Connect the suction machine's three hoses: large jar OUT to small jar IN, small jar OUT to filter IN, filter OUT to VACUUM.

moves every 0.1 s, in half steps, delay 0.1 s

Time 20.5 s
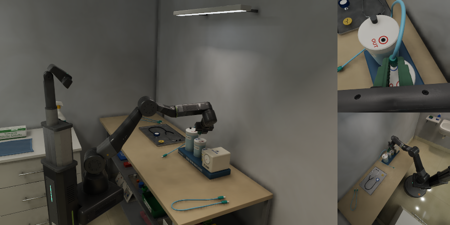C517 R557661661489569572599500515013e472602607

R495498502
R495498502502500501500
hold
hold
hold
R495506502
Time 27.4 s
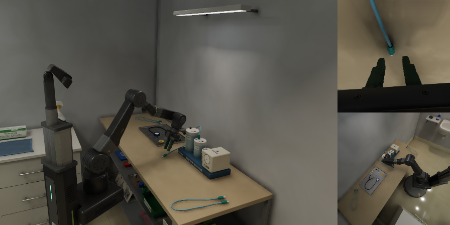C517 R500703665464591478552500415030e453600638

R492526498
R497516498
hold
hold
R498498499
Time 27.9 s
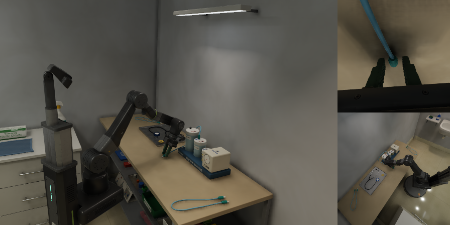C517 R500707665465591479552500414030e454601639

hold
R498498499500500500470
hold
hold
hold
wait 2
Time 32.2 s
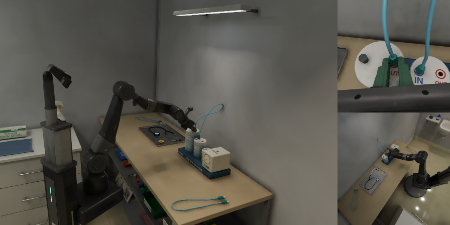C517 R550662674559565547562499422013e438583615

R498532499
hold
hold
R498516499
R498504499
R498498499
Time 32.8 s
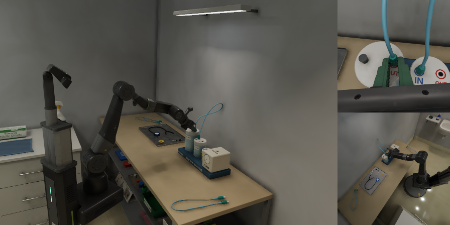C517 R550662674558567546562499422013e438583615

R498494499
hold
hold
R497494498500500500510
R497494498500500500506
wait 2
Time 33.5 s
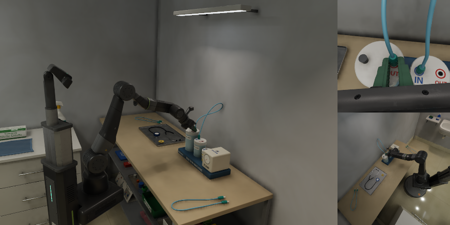C517 R550662674557568545562499422013e438583615

hold
R498500499
R494494494
R484482484502500497500
R466482463
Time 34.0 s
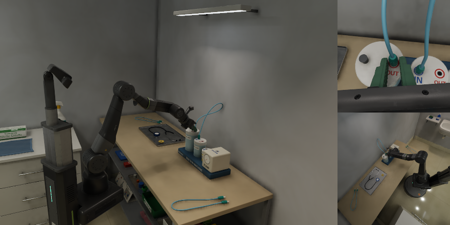C517 R550660673558568545562499422019e436582613

R446492436500500500500
R439512416501508510500
R440536405508524523500
R455552395518542533500
R475554383528560541500
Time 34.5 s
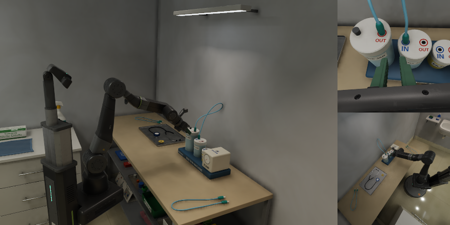C517 R536664653556571542552509415019e425577603

R496546379534572542500
R513534381539578540500
R525526386541580537515
R533522390542582535500
R535520396543582533500
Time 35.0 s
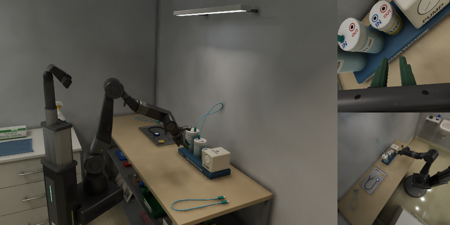C517 R539675618553579530471551419019e430577597

R536516399545582530500
R533516399546582528500
R532516401547582526500
R532516401546582523500
R533516399546582523500
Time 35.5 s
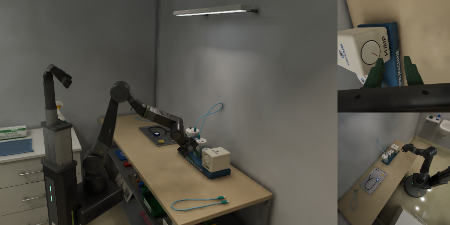C517 R549680591553581525418556491034e440581590

R535518396549584523500
R535518391550584521500
R536518385549582518500
R538520382549580515500
R539520384545574514500
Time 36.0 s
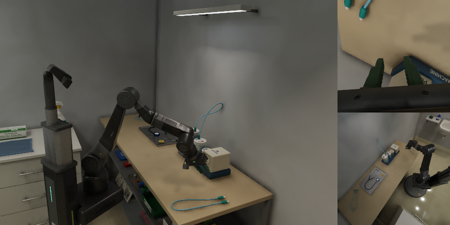C517 R559685561555581521436525572034e453588578

R538518391538564510500
R531514407528550507500
R522510432519534503500
R514506455509520500500
R507502474505512498500
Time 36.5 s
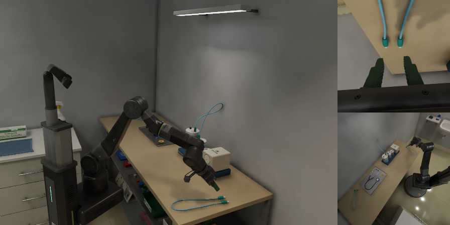C517 R567689539558580518469501595034e462595568

R502500488503506499500
R500500496
hold
hold
hold
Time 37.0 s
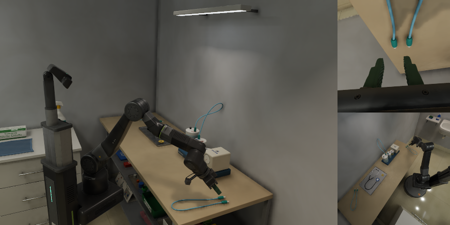C517 R568689536559579517473500596034e462596567

hold
hold
R498498503
hold
R499498502
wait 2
R510512506
R525530509501498498500
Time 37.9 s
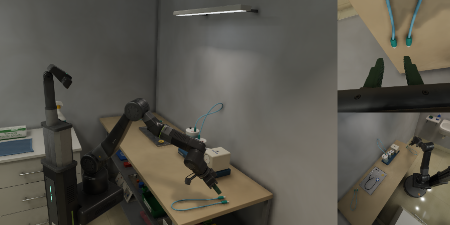C517 R568689537559579517473500596034e463596567

R539552512501496498500
R544564515501496498500
R536562513
R520550509
R509530505
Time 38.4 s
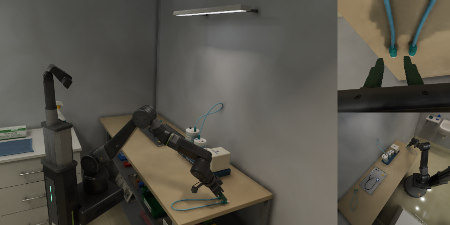C517 R578704540559578519470499595034e474606565

R503518502
hold
hold
hold
R497498501
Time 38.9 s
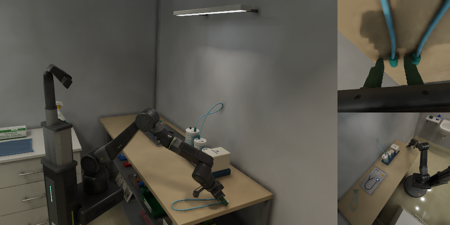C517 R579708540559578519470499596034e476608565

R497498501498500499466
hold
hold
hold
hold
hold
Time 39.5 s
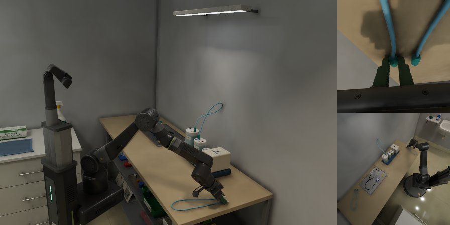C517 R579708540560578518470500596013e475608565

R499496502
R497482505
R496464511498498499500
R493442533491488495500
R490426556483474490500
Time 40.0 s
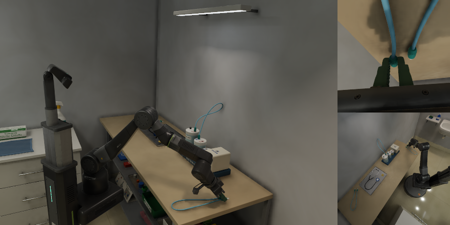C517 R578701543560578518467503594013e472604568

R488418580469456485500
R484420594457440483500
R483424600448432478500
R483428600445428476500
R483434596445426476500
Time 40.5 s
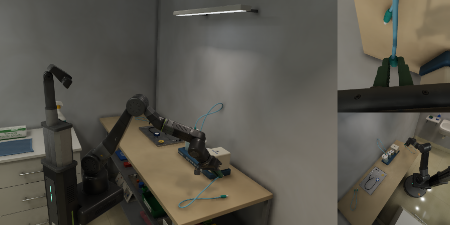C517 R574680568563575521429545554013e459591581

R486436591444426473500
R486438588442428472500
R484440587443428471500
R484446587443428471500
R486450588441430470500
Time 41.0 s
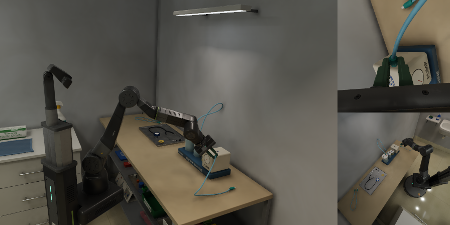C517 R570663594566570526440571463013e447584590

R485456592441430470500
R482464598441428470500
R482478602441428470500
R481486608443428471500
R480498615445428472500
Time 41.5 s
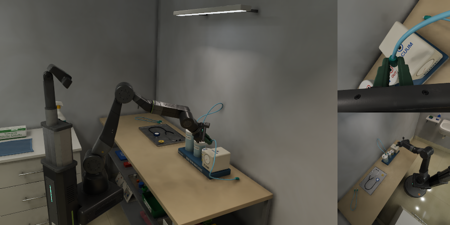C517 R567656619566568532496546412013e441581598

R480508619446428470500
R481516613453436474500
R481516601463448480500
R484510578476462485500
R488506555485474490500
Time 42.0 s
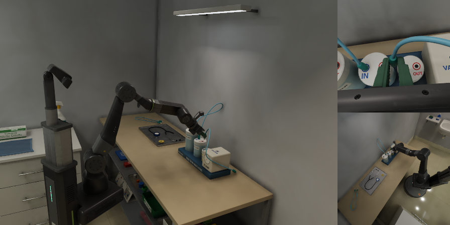C517 R562660649561568541552504415013e442583606

R491502532491484495500
R494500519495492497500
hold
hold
hold
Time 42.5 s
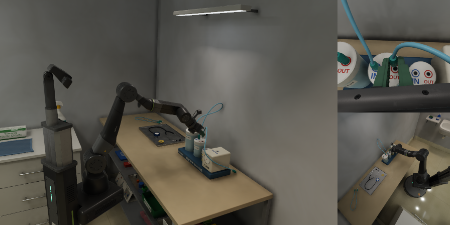C517 R561661652560568542557500418013e443583608

hold
hold
R497498498
hold
R497496498
hold
hold
R498498499
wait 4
R496506500499500497500
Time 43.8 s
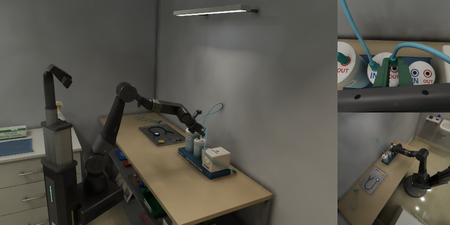C517 R561661652560568542557500418013e443583608

R496516500
R497520501498500499500
R498518499
R498518499
R497518498
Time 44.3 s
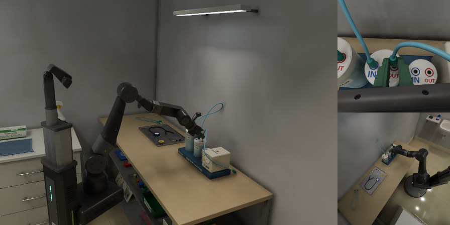C517 R561666652561568541557499418013e444584609

R496516500
R497518498
R498526499
R498532499
R497534498
